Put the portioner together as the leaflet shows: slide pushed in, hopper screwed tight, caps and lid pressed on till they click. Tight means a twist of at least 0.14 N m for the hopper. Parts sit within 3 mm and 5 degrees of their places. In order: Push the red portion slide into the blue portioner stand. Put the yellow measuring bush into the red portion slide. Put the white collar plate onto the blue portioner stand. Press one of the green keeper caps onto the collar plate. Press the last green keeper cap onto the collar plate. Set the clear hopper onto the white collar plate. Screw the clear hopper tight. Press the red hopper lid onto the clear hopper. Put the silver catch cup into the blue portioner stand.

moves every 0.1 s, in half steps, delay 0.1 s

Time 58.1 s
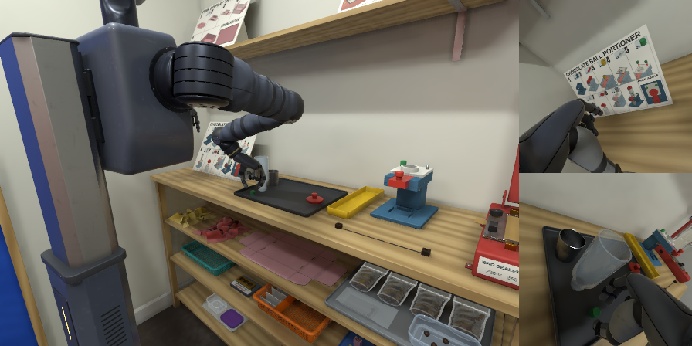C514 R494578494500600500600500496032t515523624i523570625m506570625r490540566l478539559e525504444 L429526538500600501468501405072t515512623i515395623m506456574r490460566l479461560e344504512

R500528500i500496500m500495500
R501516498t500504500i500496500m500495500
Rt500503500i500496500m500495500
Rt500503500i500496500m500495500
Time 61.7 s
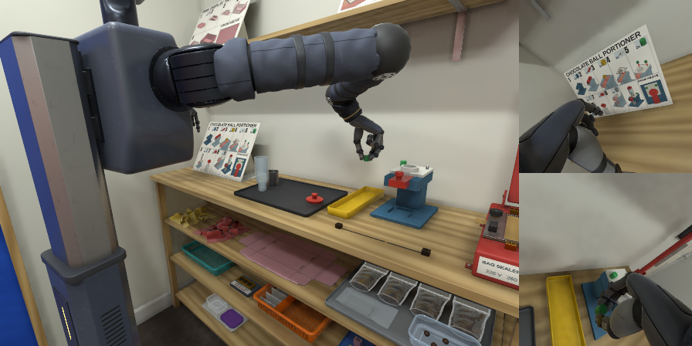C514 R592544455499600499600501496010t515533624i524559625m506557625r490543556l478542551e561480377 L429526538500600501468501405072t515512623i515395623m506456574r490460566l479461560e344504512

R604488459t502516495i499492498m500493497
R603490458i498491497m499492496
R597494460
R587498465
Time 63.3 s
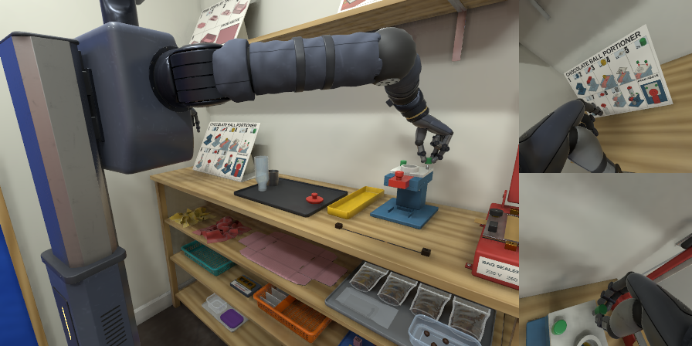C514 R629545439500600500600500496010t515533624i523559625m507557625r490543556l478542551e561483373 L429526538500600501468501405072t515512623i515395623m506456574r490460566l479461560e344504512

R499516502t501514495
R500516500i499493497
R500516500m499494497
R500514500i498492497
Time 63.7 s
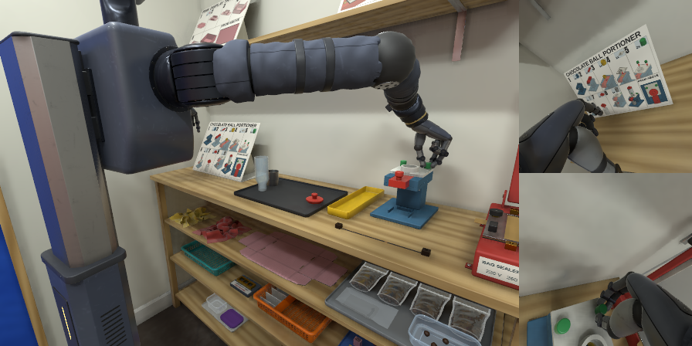C514 R629549440500600500600500496009t515534624i524559625m507557625r490543556l478542551e561484374 L429526538500600501468501405072t515512623i515395623m506456574r490460566l479461560e344504512

R500514500t501514495m499493497
R500518500t501516495i498492497
Rt501515495
Ri499491497
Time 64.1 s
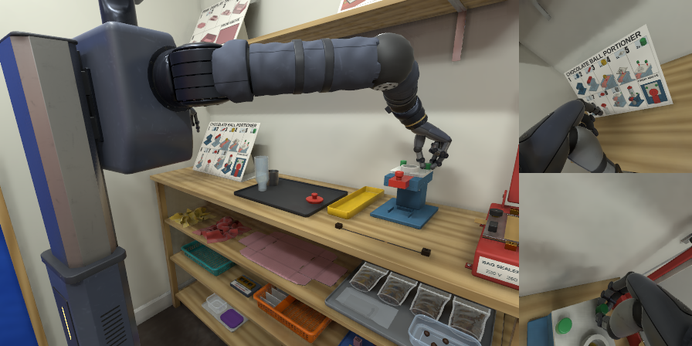C514 R629550440500600500600500497008t515534624i523559625m506556625r490543556l478542551e561485374 L429526538500600501468501405072t515512623i515395623m506456574r490460566l479461560e344504512

hold
hold
R501508498
R501500498t501512496i498494498m500495498
R501500498t500504499i499498499m500498499
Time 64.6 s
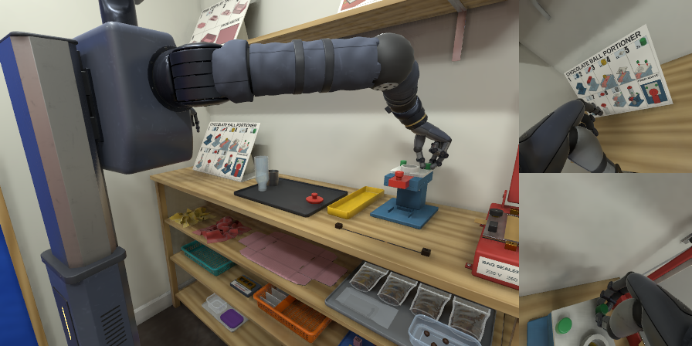C514 R629550440500600500600500497008t515534624i524558625m506556625r490543556l478542551e561485374 L429526538500600501468501405072t515512623i515395623m506456574r490460566l479461560e344504512

Rt500499500i500501500m500501500
Rt500498500i500502500m500502500
Rt500497500i500503500m500504500
Rt500497500i500504500m500505500
Rt500493500i500508500m500511500r500498504l500499501
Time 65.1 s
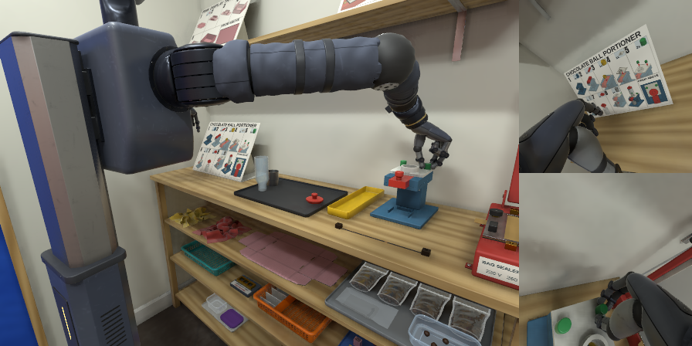C514 R629550440500600500600500496013t515531624i524561625m506558625r490543556l478542551e561485374 L429526538500600501468501405072t515512623i515395623m506456574r490460566l479461560e344504512

Rt500496500i500506500m500508500l501498505
Rt500496500r500498507l500499504
Rr500500504l500499503
Rr500500502l500500502
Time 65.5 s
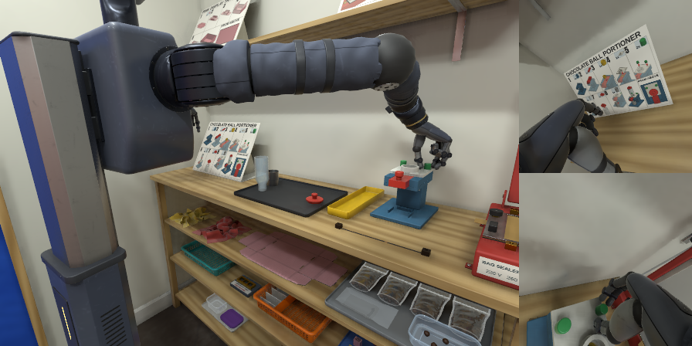C514 R629550440500600500600500496027t515526624i524568625m506568625r490541560l479540555e561485374 L429526538500600501468501405072t515512623i515395623m506456574r490460566l479461560e344504512

Rr500500502
Rr500500502l501500502
hold
Rr500500502l500500502
hold
R499496502t500495500i500506500m500506500
R496480503t500486500i500514500m500514500r500499501l501500501
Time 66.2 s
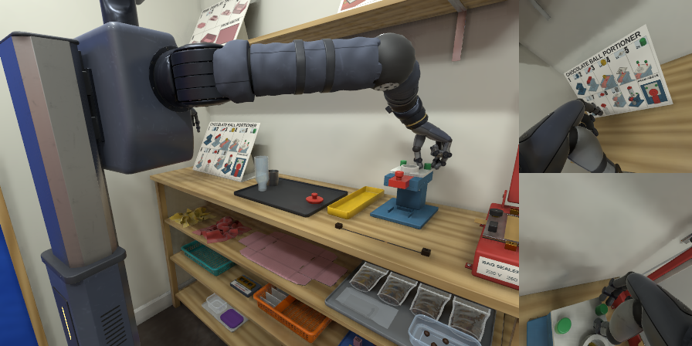C514 R629550440500600500600500496028t515525624i524568625m506568625r490541565l478540558e561485374 L429526538500600501468501405072t515512623i515395623m506456574r490460566l479461560e344504512

R487466507t500479500i500522500m500522500
R463468518500498500500t500481500i500518500m500518500l501499501
R437478532500496500500e498482495
R419486545500488500500t500495500
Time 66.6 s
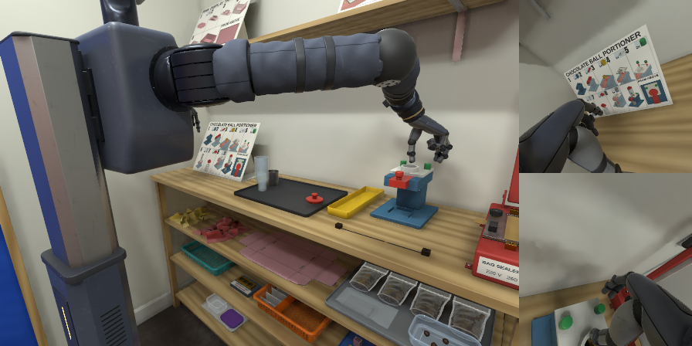C514 R626545442500600500600500497066t515507624i524588625m506588625r490540566l479539559e561483372 L429526538500600501468501405072t515512623i515395623m506456574r490460566l479461560e344504512

R410490549500478500500
R406492551499472502500
R406492551501468503500e500490504
R407494550499466502500
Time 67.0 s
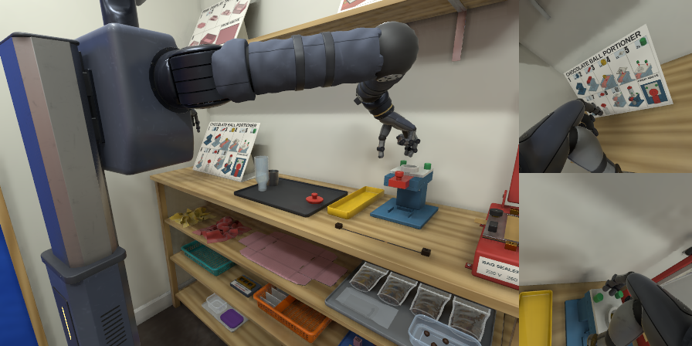C514 R607542452500600500599500511075t515502624i524591625m506591625r490540566l479539560e561481371 L429526538500600501468501405072t515512623i515395623m506456574r490460566l479461560e344504512

R407494550500464500500
R409496550500464500500
R412496548501464503500
R416498545501462503500e499490518
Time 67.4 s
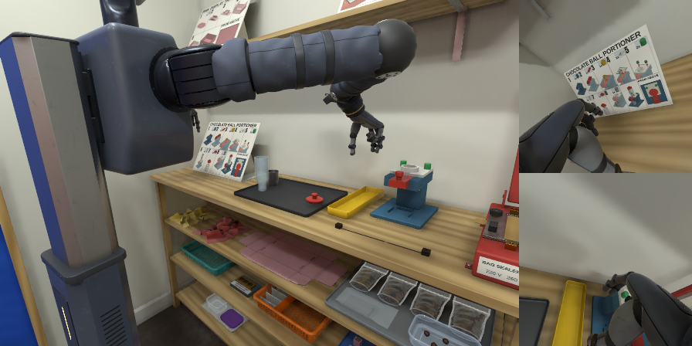C514 R587541463500600500593500537075t515502624i524591625m506591625r490540566l479539560e561480373 L429526538500600501468501405072t515512623i515395623m506456574r490460566l479461560e344504512

R419498545500462500500
R419496545500464500500
R419498545499464502500
R419498545499464502500
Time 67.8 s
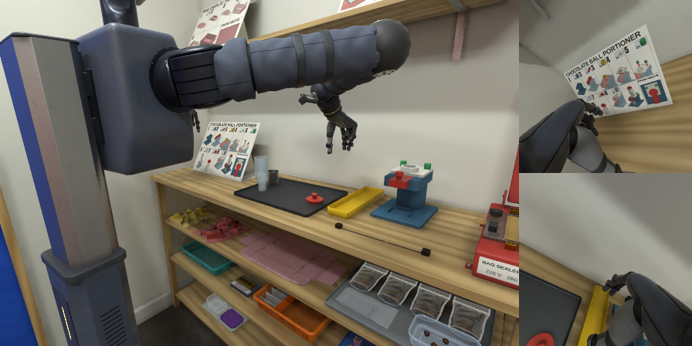C514 R571540472500600500581500558075t515502624i524591625m506591625r490540566l479539560e561479378 L429526538500600501468501405072t515512623i515395623m506456574r490460566l479461560e344504512

R420498543502464501500e497494535
R420500543502462501500e495490538
R417500544500462500500
R416500545500464500500
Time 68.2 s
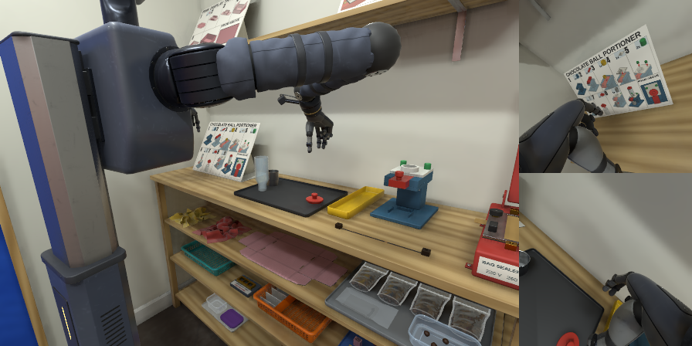C514 R551540483500600500559500581075t515502624i524591625m506591625r490540566l479539560e560477386 L429526538500600501468501405072t515512623i515395623m506456574r490460566l479461560e344504512

R412500548502464501500
R410502549502464501500e486500559
R409500550500464500500e482494563
R409502550500466500500e478496565
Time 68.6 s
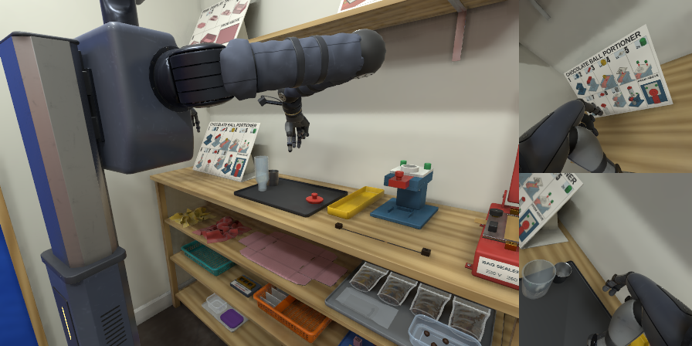C514 R532540493500600500535500594075t515502624i524591625m506591625r490540566l479539560e558477398 L429526538500600501468501405072t515512623i515395623m506456574r490460566l479461560e344503512

R407504550501468503500e475504566
R417504544501474503500e473502563
R430508537500480500500
R445506529501486498500
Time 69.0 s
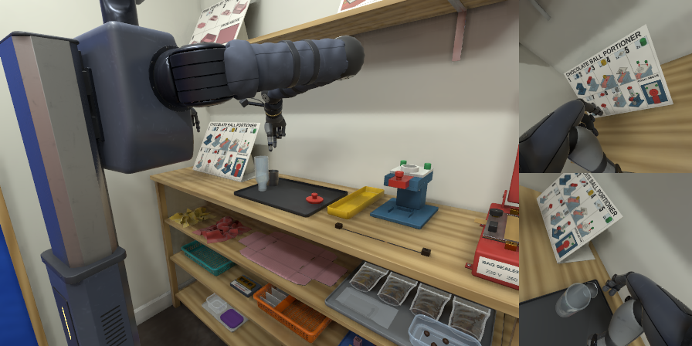C514 R513541504499600499512501599075t515502624i524591625m506591625r490540566l479539560e552477412 L429526538500600501468501405072t515512623i515395623m506456574r490460566l479461560e344504512

R459506521502490501500
R480504512502494501500
hold
hold
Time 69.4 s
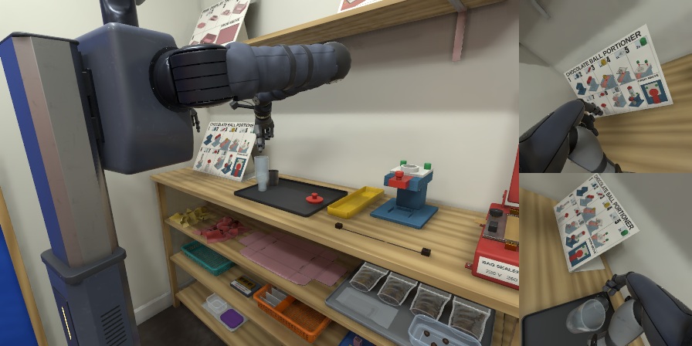C514 R504542509500600500504500600075t515502624i524591625m506591625r490540566l479539560e549478419 L429526538500600501468501405072t515512623i515395623m506456574r490460566l479461560e344504512

hold
hold
hold
R498502499
R500518500
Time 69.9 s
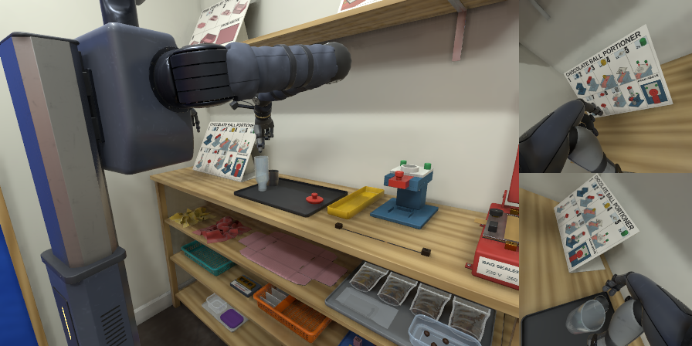C514 R504542509500600500504500600075t515502624i524591625m506591625r490540566l479539560e549478419 L429526538500600501468501405072t515512623i515395623m506456574r490460566l479461560e344504512

R500538500
R500548500
R500546500t500506500i500494500m500496500
R500540500m500495500e496514507
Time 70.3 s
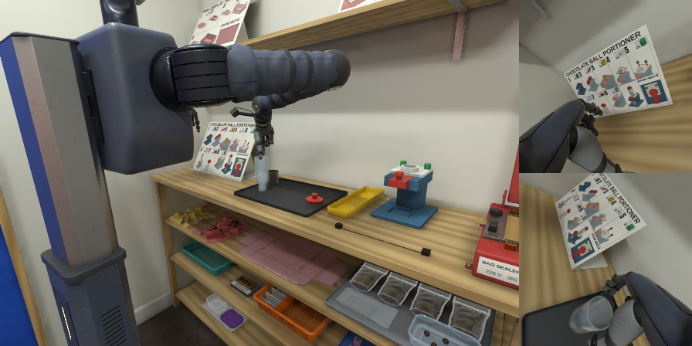C514 R504550509500600500504500600075t515502624i524591625m506591625r490540566l479539560e549483420 L429526538500600501468501405072t515512623i515395623m506456574r490460566l479461560e344504512

R501532498t500506500i500493500m500495500e497510505
R500516500t500505500i500494500m500495500e498508504
Rt500505500i500494500m500495500e499506502
Rt500505500i500494500m500495500
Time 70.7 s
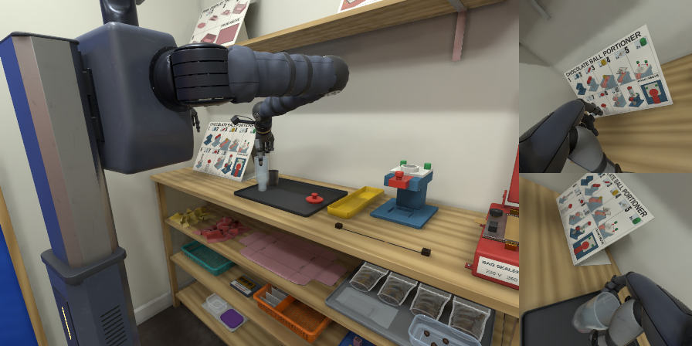C514 R504556509500600500504500600060t515509624i524583625m506585625r490540566l479539560e548485421 L429526538500600501468501405072t515512623i515395623m506456574r490460566l479461560e344504512

Rt500505500i500495500m500495500
Rt499500500i500495500m500495500
Rt500499500i500501500m500495500
Rt500502500i499500500m501500500
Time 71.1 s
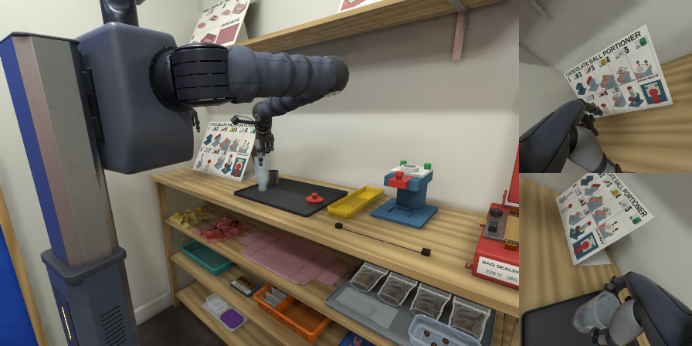C514 R504556509500600500504500600053t515510624i524578625m506580625r490540566l479539560e548486421 L429526538500600501468501405072t515512623i515395623m506456574r490460566l479461560e344504512

R501500498t501512500i499497500m500498500r500500498l500501499
Rt501521497i499491499m500494498r500500497l500500497
Rt502525496i499488498m500489497
Ri499487498r500500497l501500497
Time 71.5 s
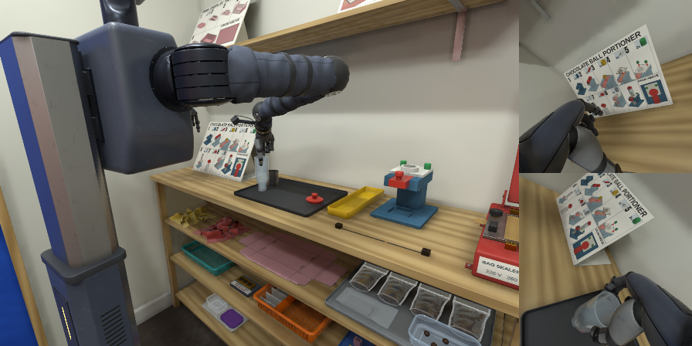C514 R504556509500600500504500600051t515514624i524579625m506580625r490540564l479539558e548486421 L429526538500600501468501405072t515512623i515395623m506456574r490460566l479461560e344504512

R500492500t502523496i499486498m500487497r500500497l501501497
R500478500
R504462497r500500497l500500498
R512450491m499489498r500500497l500500498
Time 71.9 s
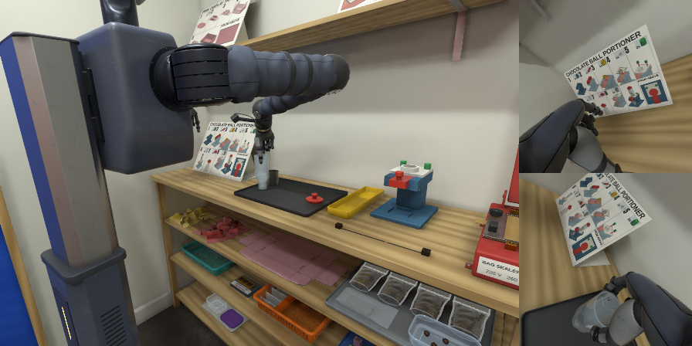C514 R504553509500600500504500600050t515513624i524578625m506579625r490540561l479540555e549485420 L429526538500600501468501405072t515512623i515395623m506456574r490460566l479461560e344504512

R528444481
R550440470498500499500r500501498l500501498
R568442459497500501500e527466437
R580446453497500501500e528466424
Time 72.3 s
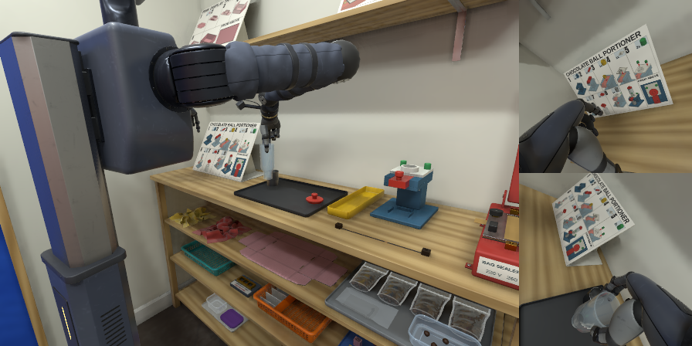C514 R512541504500600499504501600050t515513624i524578625m506579625r490540558l479540553e552479414 L429526538500600501468501405072t515512623i515395623m506456574r490460566l479461560e344504512

R585452448496500500500r499501499l500501499
R585456448495500502500
R587460449495500502500
R590466447496500500500r500501499
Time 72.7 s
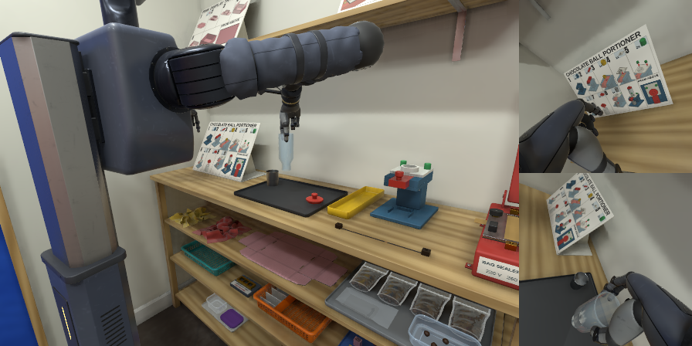C514 R530531493499600497504503600050t515513624i524578625m506579625r490541557l478541552e557474397 L429526538500600501468501405072t515512623i515395623m506456574r490460566l479461560e344504512

R591468445494500499500e510496431
R591470445e506494439
R590472447496500500500
R590474447493500501500
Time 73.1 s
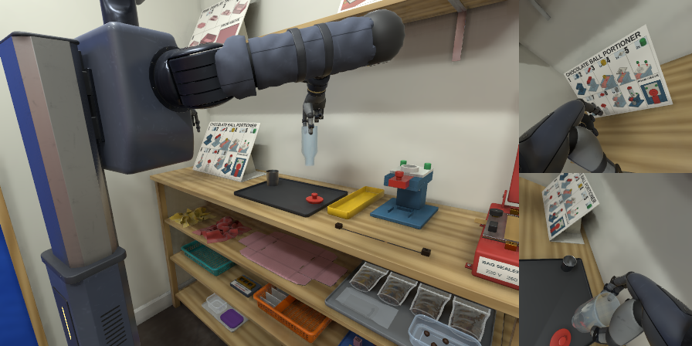C514 R550524481500600493504507600050t515513624i524578625m506579625r490542556l478541551e560473382 L429526538500600501468501405072t515512623i515395623m506456574r490460566l479461560e344504512

R591476445493500501500
R591478445494500499500
R593480446496500500500e498500470
R593482446496500500500e497496476
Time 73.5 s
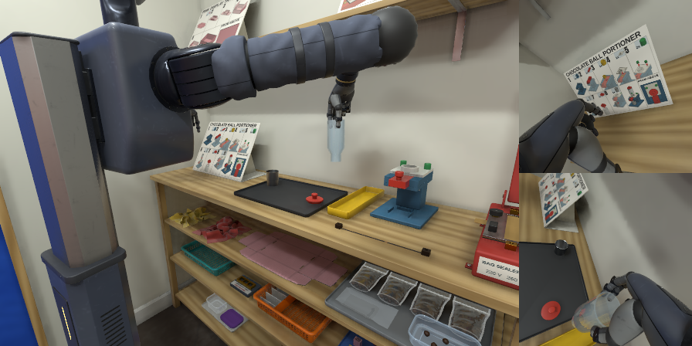C514 R567519470499599489504511599050t515513624i524578625m506579625r490542556l478541551e560475372 L429526538500600501468501405072t515512623i515395623m506456574r490460566l479461560e344504512

R592482443494500499500
R592482443494500499500
R593486446496500500500
R593490446496500500500
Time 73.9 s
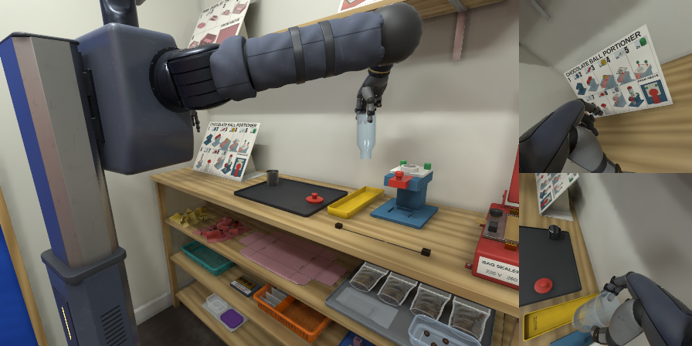C514 R590515456499599486503514599050t515513624i524578625m506579625r490542556l478541551e560475368 L429526538500600501468501405072t515512623i515395623m506456574r490460566l479461560e344504512

R588492448
R579498452496500498500e502492517
R565500460496500498500
R550500470
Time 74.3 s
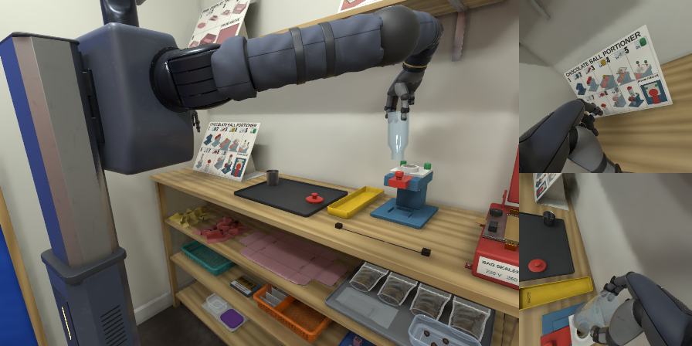C514 R609514445499599483503517599050t515513624i524578625m506579625r490542556l478541551e560475370 L429526538500600501468501405072t515512623i515395623m506456574r490460566l479461560e344504512

R533504481
R514502492
Rt501524495m501489497r500501499
hold
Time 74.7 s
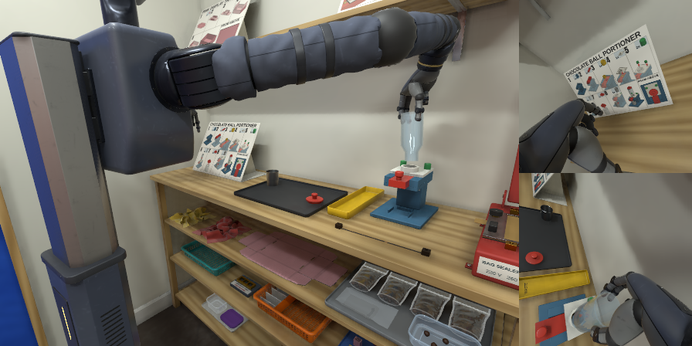C514 R614515441499599483503517598050t515513624i524578625m506579625r490542556l478541551e560475373 L429526538500600501468501405072t515512623i515395623m506456574r490460566l479461560e344504512

hold
R500500500
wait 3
R498500499
R498512499499500502500
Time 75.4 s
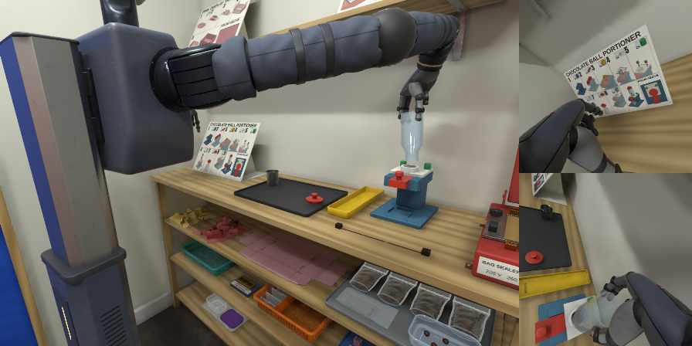C514 R615515441500598483503517598050t515513624i524578625m507579625r490543556l478541551e560475373 L429526538500600501468501405072t515512623i515395623m506456574r490460566l479461560e344504512

R498522499
R500522500
R500516500
R500508504
